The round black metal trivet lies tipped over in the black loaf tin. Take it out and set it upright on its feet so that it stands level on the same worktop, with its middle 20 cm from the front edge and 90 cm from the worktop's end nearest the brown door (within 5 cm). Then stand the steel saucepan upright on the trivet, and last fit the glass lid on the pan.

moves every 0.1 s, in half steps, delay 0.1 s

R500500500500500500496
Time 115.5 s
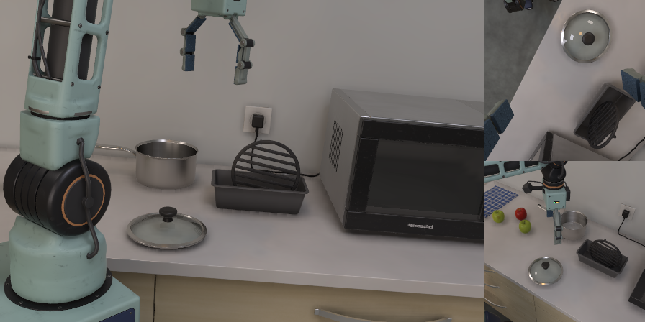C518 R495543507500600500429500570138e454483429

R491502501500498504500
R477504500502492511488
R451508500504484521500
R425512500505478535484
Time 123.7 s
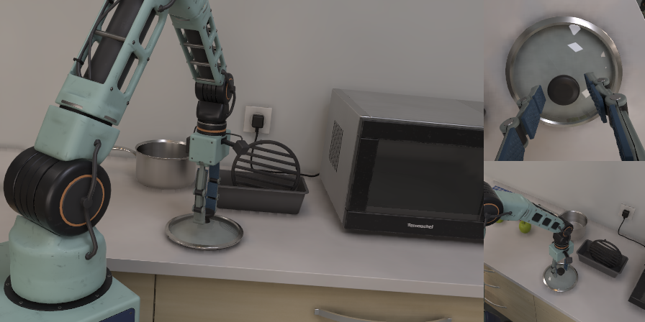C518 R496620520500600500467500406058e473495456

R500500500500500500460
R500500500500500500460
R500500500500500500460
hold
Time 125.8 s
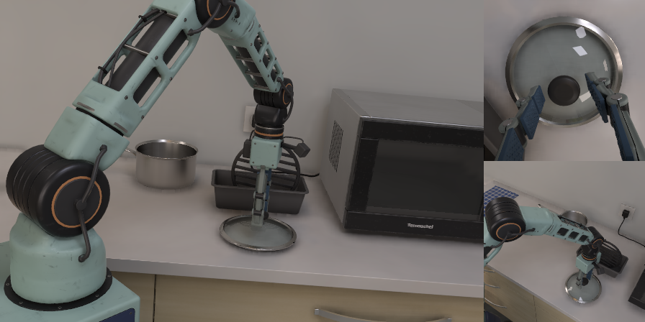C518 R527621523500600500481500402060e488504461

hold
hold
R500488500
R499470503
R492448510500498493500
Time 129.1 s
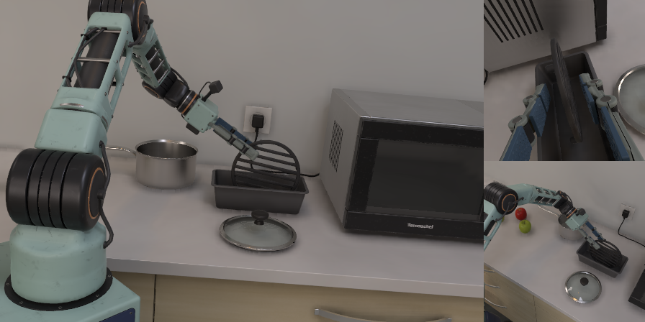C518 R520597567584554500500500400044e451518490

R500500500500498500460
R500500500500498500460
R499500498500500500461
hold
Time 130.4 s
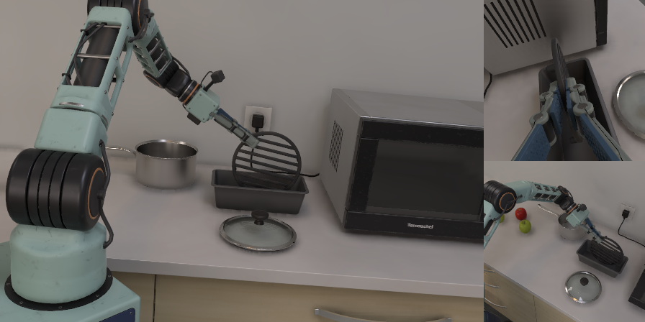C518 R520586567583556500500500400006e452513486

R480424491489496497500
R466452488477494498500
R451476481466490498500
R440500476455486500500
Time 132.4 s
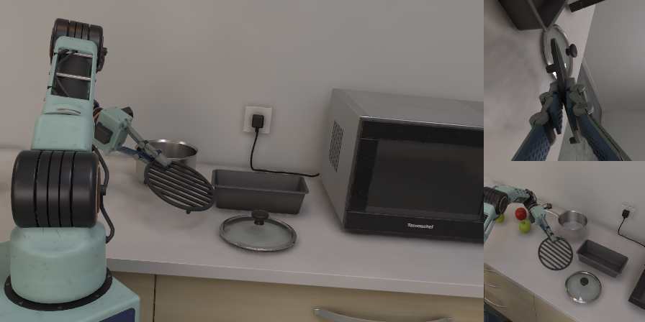C518 R467608546586538466535407485006e430536498

R499538498497500499500
R500516500
R500504500
hold
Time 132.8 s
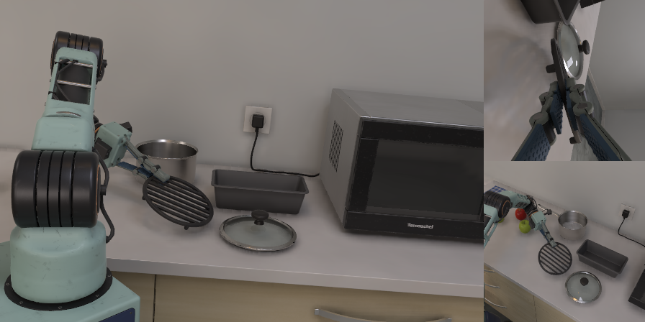C518 R467614546586538466536408485006e430539500

hold
R500496500498500497500
R500498500
R501508497
R501518497496500498500
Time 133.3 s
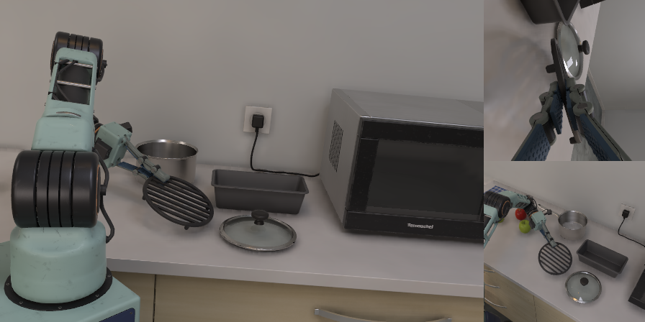C518 R467615546586538466535408485006e430540500

R502524499
R503524501499500498539
R502514499
hold
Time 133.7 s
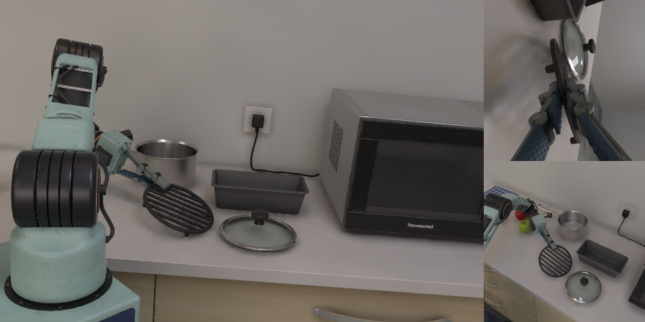C518 R467619546586538465535407486018e430543501

hold
hold
hold
R500502500499500503500
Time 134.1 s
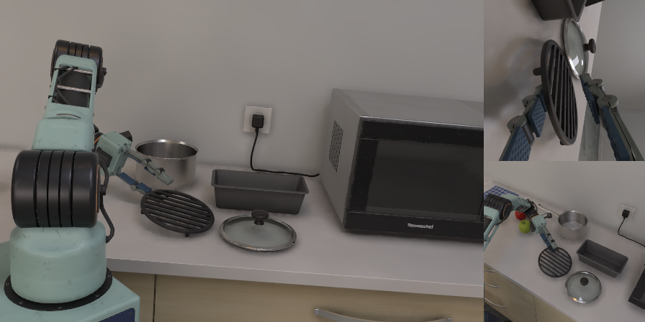C518 R467620546586537465534407486046e430543501

R493510504505500511500
R485516507509500522500
R481518507510500527500
R479516511511500529500
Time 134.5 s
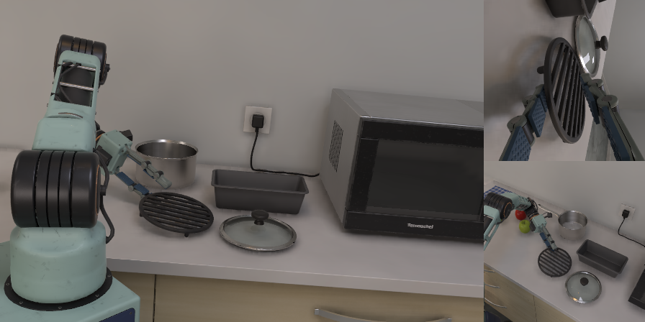C518 R465623547580550468546413482046e432539500

R474512512511500529500
R472506513511500529500
R470502512510502527500
R470502512509502525500
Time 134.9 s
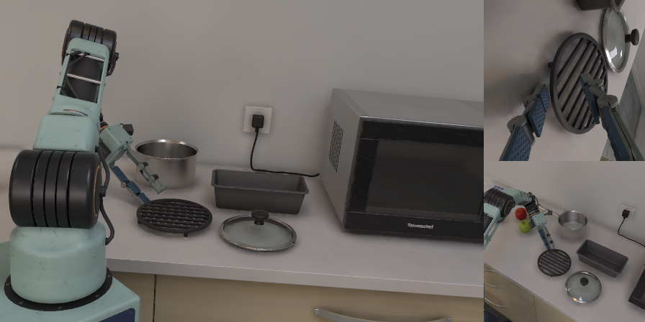C518 R459625549568567472563426475046e437533498

R482500509506500517500
R494502501
R500500500
hold
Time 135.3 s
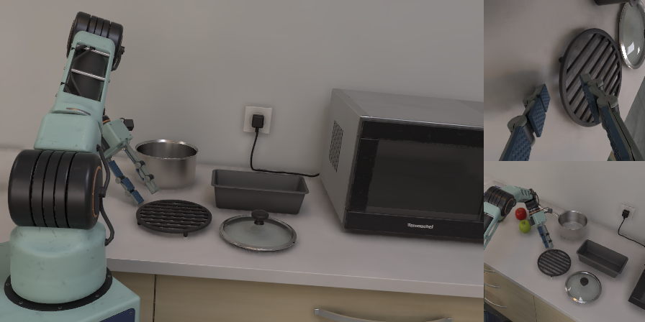C518 R456625550563573474568432473046e439530497

R500498500
R497488502
R494472506501502502500
R501452521508508509500
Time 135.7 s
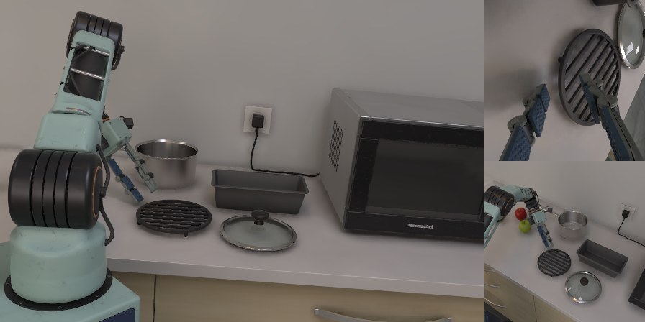C518 R456622551563573474568432473046e439529497

R513438536516516518500
R527436551523524528500
R537440559526528533500
R545442564528530537500
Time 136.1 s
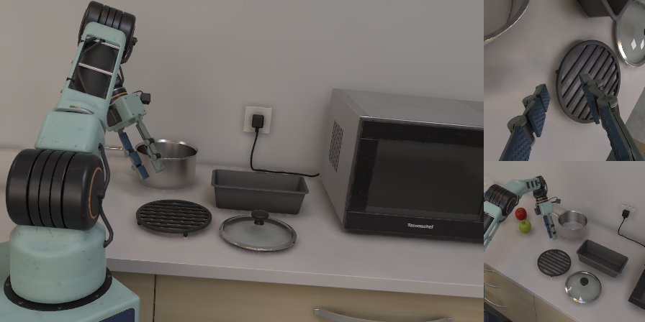C518 R461609561543587478573451452046e449524494

R546440566529530539500
R544440567531530537500
R543442565530530536500
R539460558527528532500
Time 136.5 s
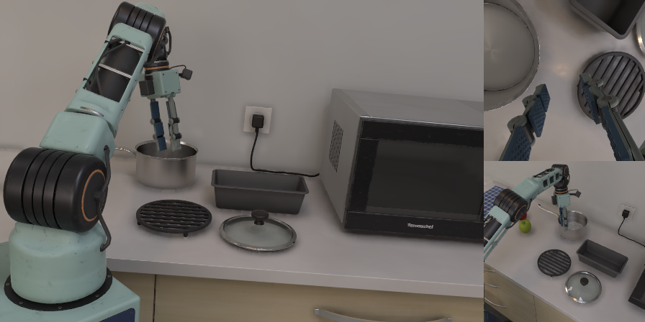C518 R470595575514599492568485429046e462525494

R534484550523524528500
R522516538517516520500
R512544526510510512500
R501548513
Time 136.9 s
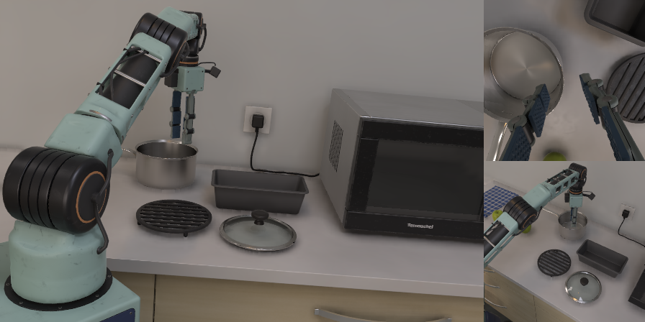C518 R475598584497600503559504419046e470529494

R500538504
R498520501
R500508500
hold
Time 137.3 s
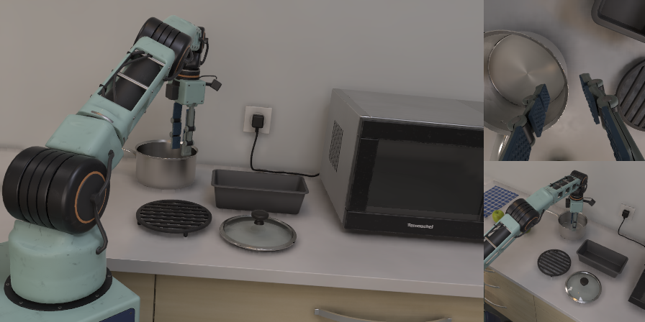C518 R475603584497600504558505419046e470530494

hold
R504526502500500500497
R507556503500500500492
R505572504
R500564504
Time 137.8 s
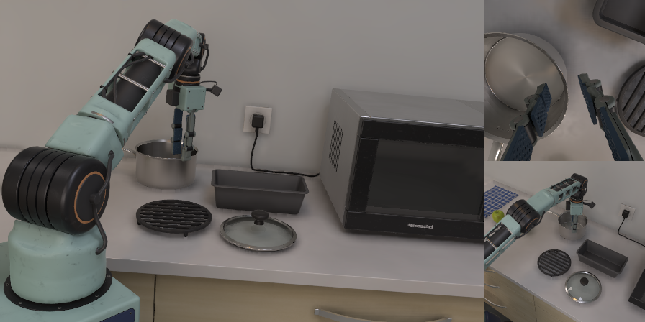C518 R476611585497600504558505419038e472533495

R498538501
hold
hold
R500498500500500500462
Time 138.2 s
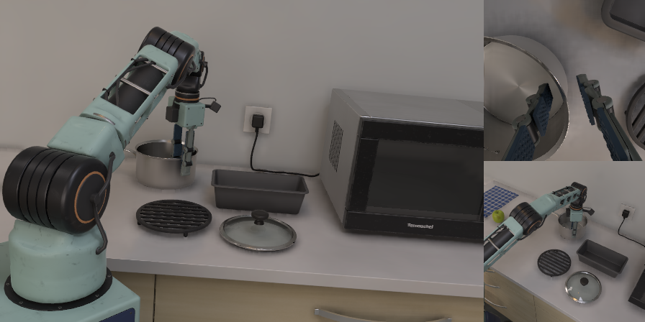C518 R476617585497600504558505419038e472534496

hold
hold
hold
hold
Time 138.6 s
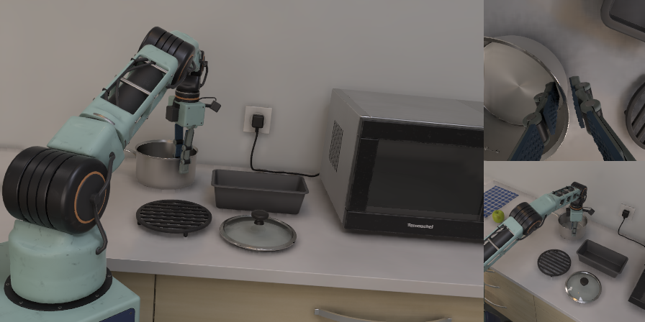C518 R476617585497600504558505419006e472534496

hold
hold
hold
R500488500
R502472499
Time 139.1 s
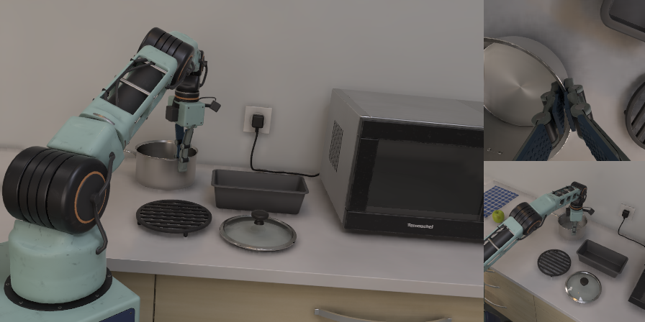C518 R476617585497600503558504419002e472535496

R501446494
R502428485
R507428465505500504500
R513442445
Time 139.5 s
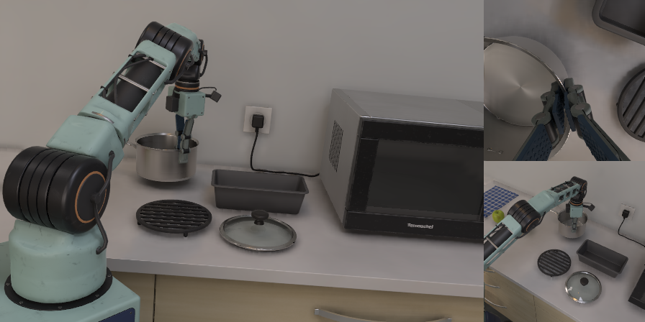C518 R477607583498600503559503419002e472527492

R517460426
R517472411
R519480406
R520480405
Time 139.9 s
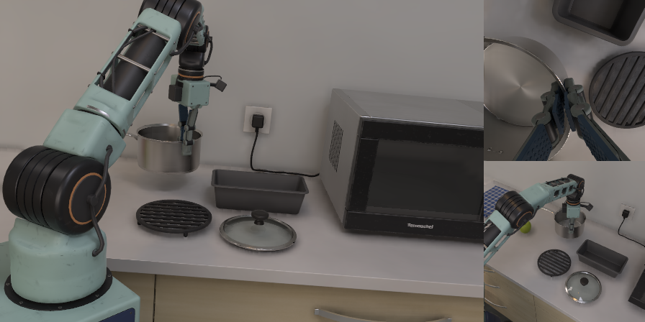C518 R480600566498600504559504419002e476509475

R520482405
R520482405
R519482406
R520482405
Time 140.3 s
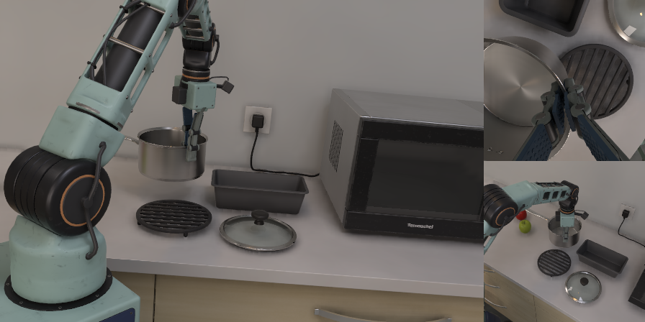C518 R484597545498600504559505419002e475496458

R520482405
R518486408
R515500422
R513518438
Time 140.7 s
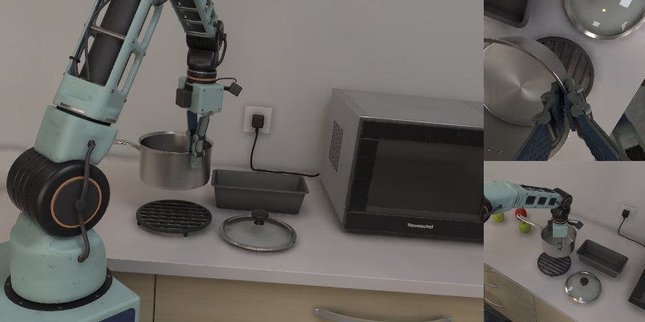C518 R488595525498600504559505419002e470488443

R509540459
R506552475
R503546489
R501532497
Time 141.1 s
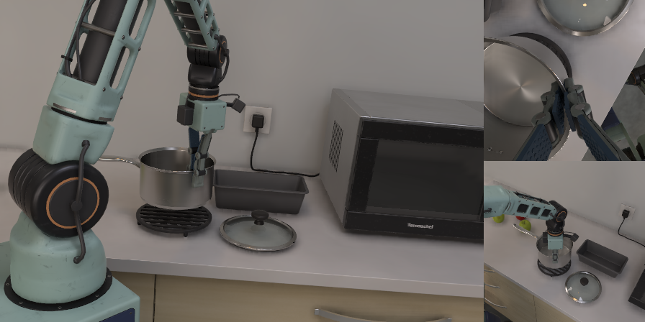C518 R490604517498600503558504419002e471489443

R500514500
hold
hold
hold
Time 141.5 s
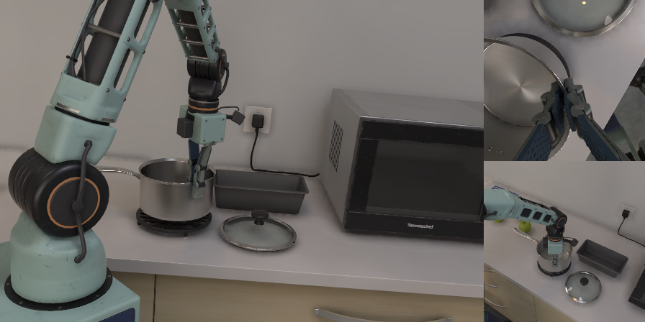C518 R490607517498600503558504419002e472489444

R499510503505500504500
R499524506506500506500
R500526504
R501522502501500502534
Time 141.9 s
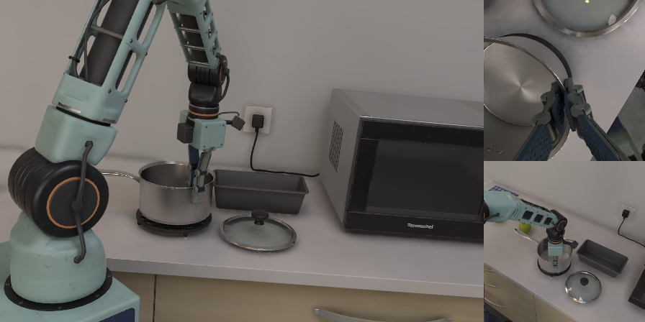C518 R490612518497600504558506419002e475491446

R499512498
hold
R501504497
hold
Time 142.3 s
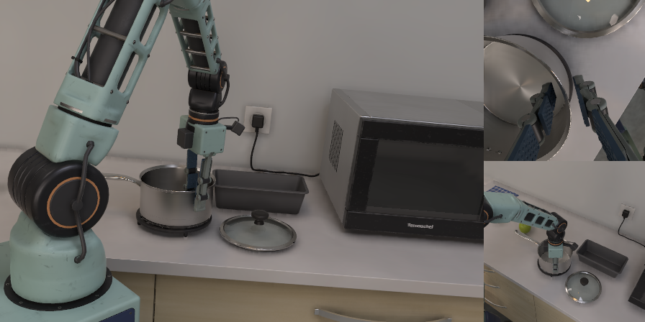C518 R490613518497600505558506419040e475491446

hold
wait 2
R500484500
R500464500
R503438501
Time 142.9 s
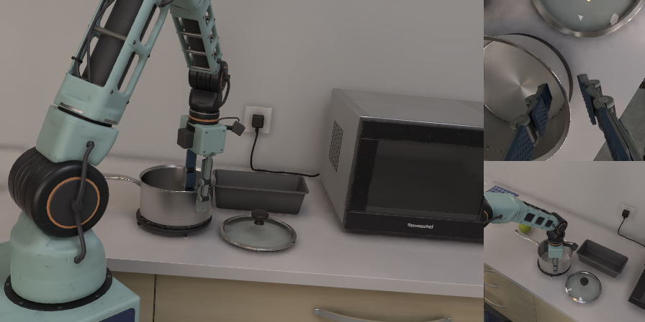C518 R490611518496600505558506419040e474490444

R508422502500500500505
R527430505
R552456508497500499513
R581488513496500498500
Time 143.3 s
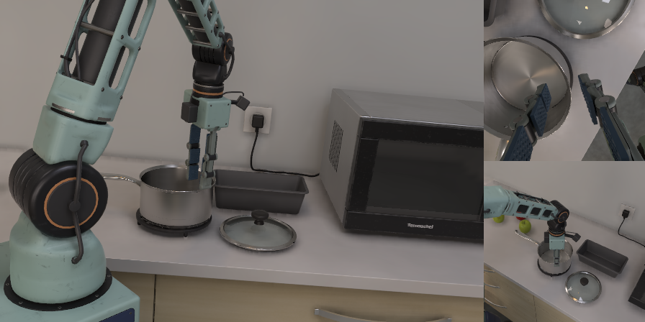C518 R494597518497600505558506419047e472488441

R598514517495500496510
R607524516495500496500
R607528516495500496507
R589536515496500498500
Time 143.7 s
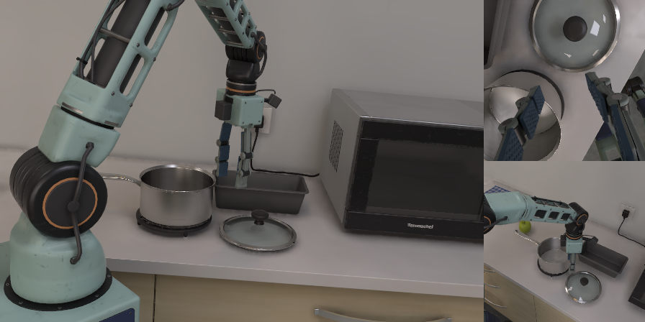C518 R515599522499600502558502419063e484495448

R568544511
R538542507501500497500
R513536501
R500520500501500497500
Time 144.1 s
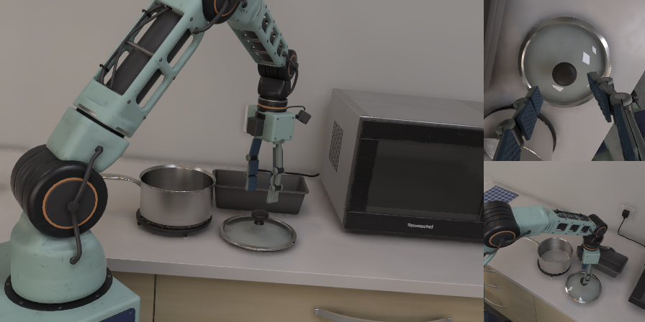C518 R528608524499600500558500419066e492501453

hold
hold
hold
hold
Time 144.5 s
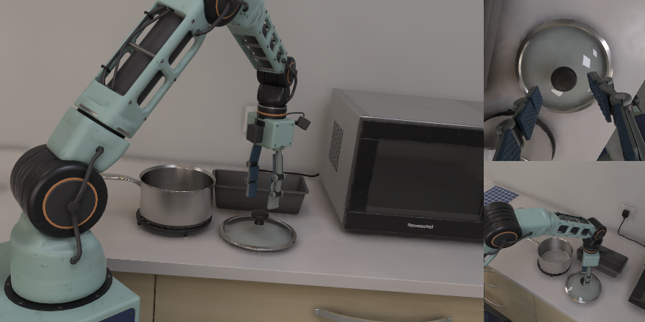C518 R528609523500600500558500419066e492502453

R498522501500500500496
R500542500500500500492
R500552500
R500548500
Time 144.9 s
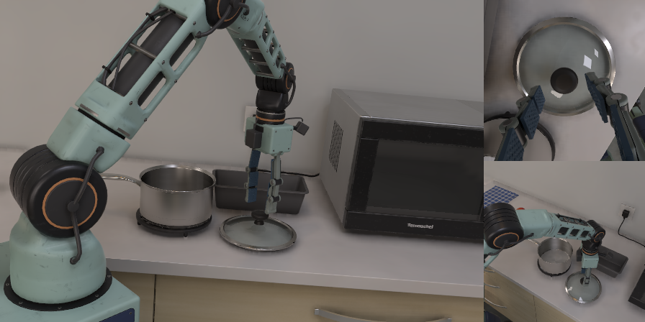C518 R528615524500600500558500419058e494504455

R499530498
R500510500
hold
R500500500500500500460
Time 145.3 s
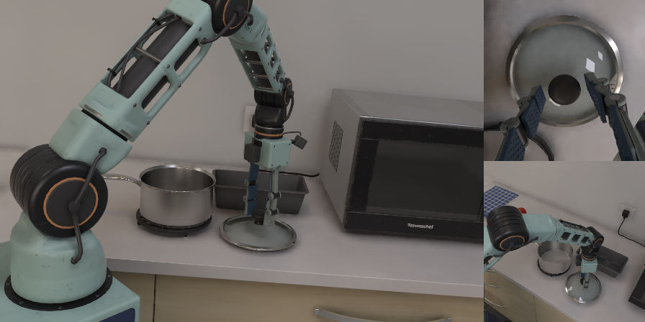C518 R527621523500600500558500419058e495505456

R502500499500500500460
R502500499500500500460
R500500500500500500460
R500500500500500500490
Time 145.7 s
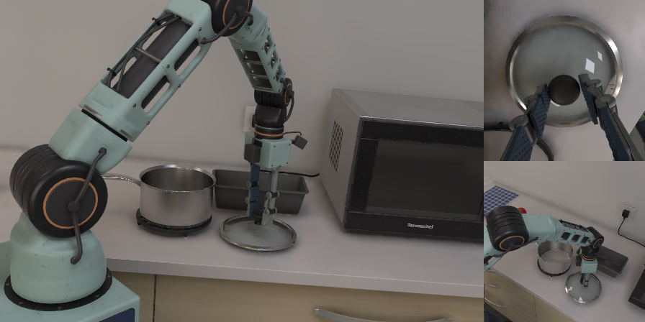C518 R527621523500600500558500419040e495505456

R500500500500500500490
R500500500500500500490
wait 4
R500484500
R500466500
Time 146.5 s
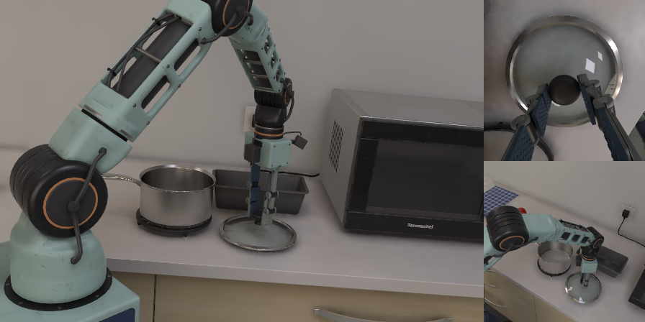C518 R527620523500600500558500419039e494505456

R501434502
R500408500
R498394501
R497392502
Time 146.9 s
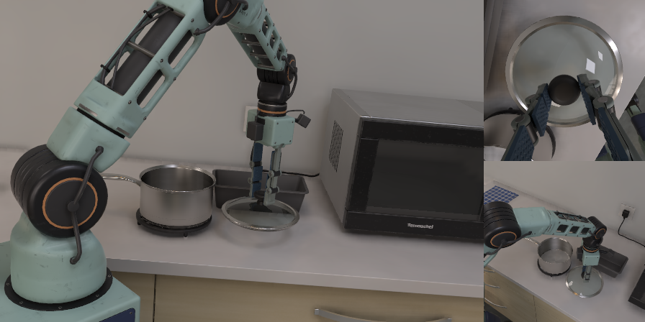C518 R527602523500600500558500419039e490500451

R488404503
R474420504
R448448511
R426474518
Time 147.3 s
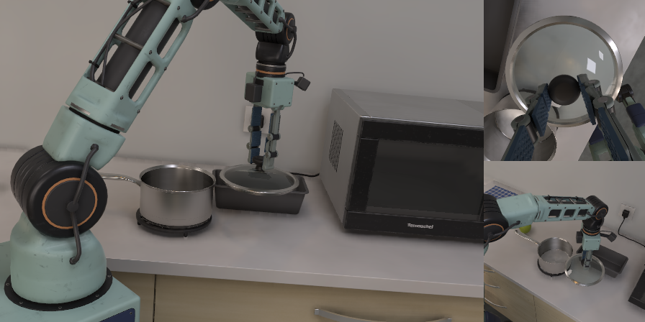C518 R522585525500600500558500419039e484495448

R407496521
R396504523
R394508524
R394510524
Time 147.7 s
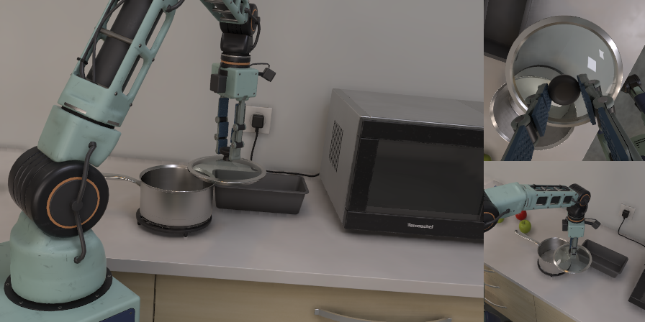C518 R500586530500600500558500419039e476492449

R399510523
R408508520
R430504516
R454502510
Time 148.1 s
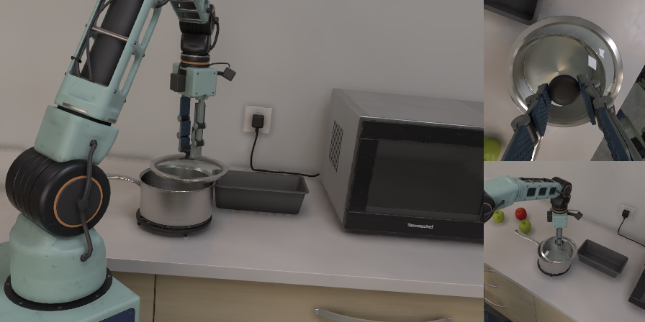C518 R481588534501600500558499419039e471491451

R482500504
hold
hold
hold
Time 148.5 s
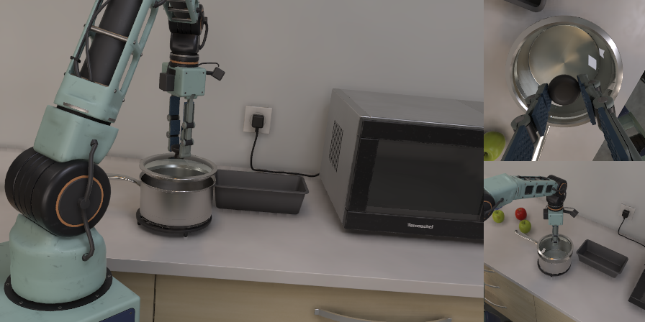C518 R478588535500600500558500419039e470492451

R500512500
R500524500
R499524498
R499518498
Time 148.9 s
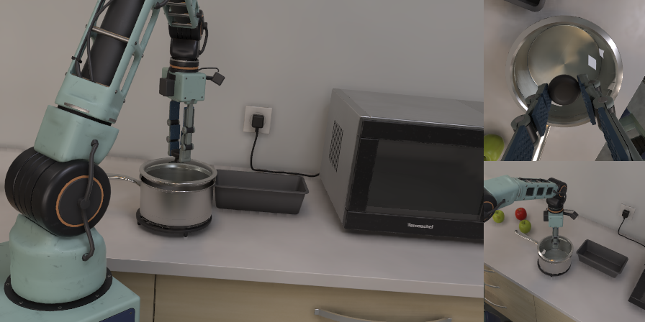C518 R478592535500600500558500419039e471492453

R499514498
R500514500
R500508500e495500503
hold
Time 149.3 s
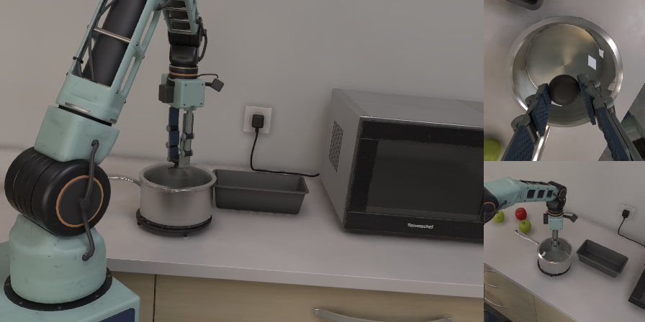C518 R478595534500600500559500419039e471493453

hold
hold
R500506500500500500525
hold
hold
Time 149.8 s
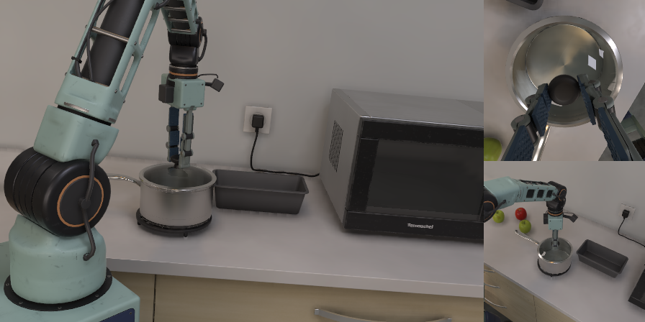C518 R478595535500600500559500419043e471493454

hold
hold
hold
R500494500500500500505
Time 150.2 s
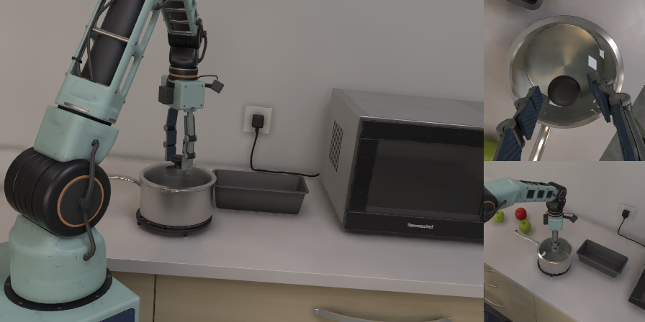C518 R478595535500600500558500419064e471493454

R500480500
R502456499500500500519
R501428497
R499410491500500500531
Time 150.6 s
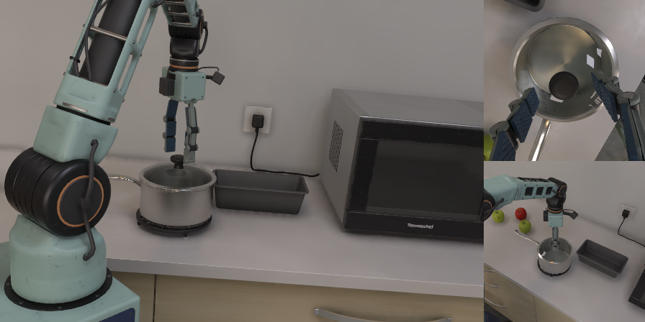C518 R479586534500600500559500419083e469491451

R499404484
R501402476500500500540
R501406471498500501529
R500426474498500501524
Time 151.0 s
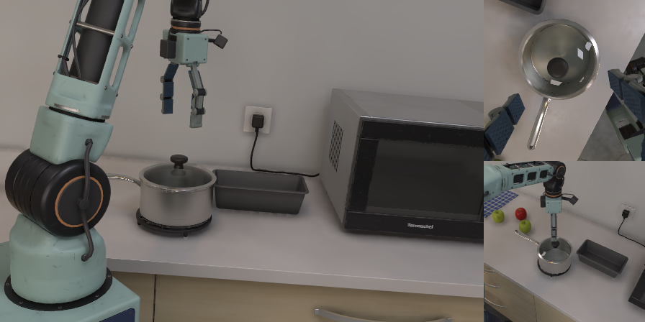C518 R479565529500600501559500419128e464487443

R501452483
R501474490
R501490497
R500498500
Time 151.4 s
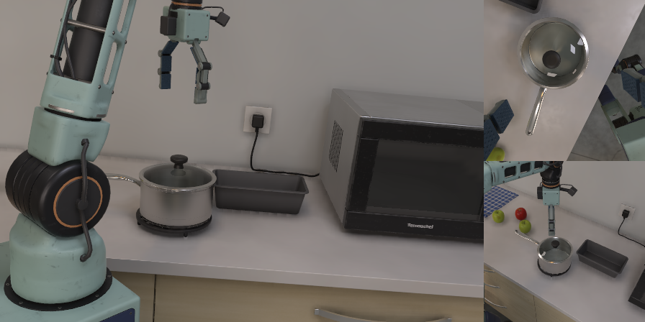C518 R479558527500600500559500419138e462486440

hold
hold
hold
hold
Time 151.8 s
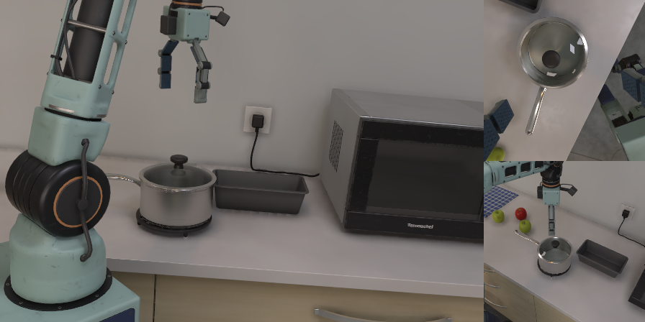C518 R479558527500600500559500419138e463486441

hold
hold
hold
hold
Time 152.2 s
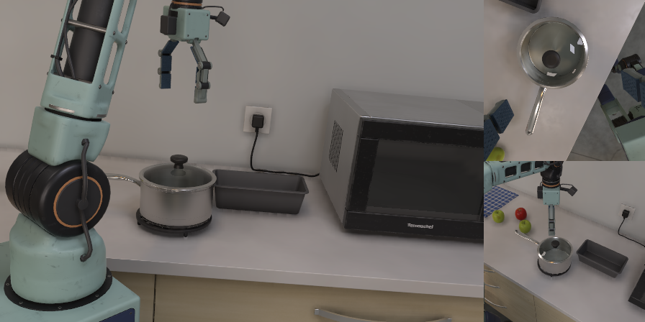C518 R479558527500600500559500419138e463486441

done
